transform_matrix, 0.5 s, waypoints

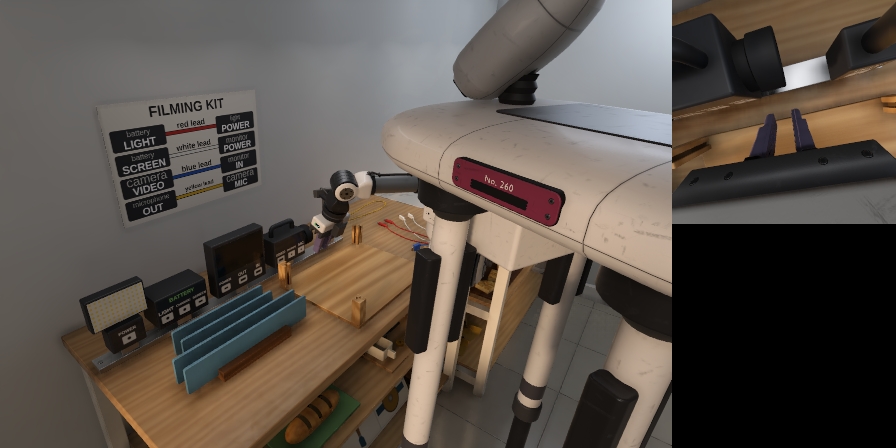R 676 107 57, 34 15 -93, 40 -92 0, 22. Base. Camera -280 520 606, 82 -40 -42, -43 -90 1
matrix: 0.850 0.401 0.343 0.676 0.370 -0.916 0.153 0.107 0.375 -0.003 -0.927 0.057; gripper: 0.022
base: 0.000 0.000 0.000

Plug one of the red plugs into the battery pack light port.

matrix: 0.850 0.401 0.342 0.681 0.371 -0.916 0.153 0.109 0.375 -0.003 -0.927 0.022
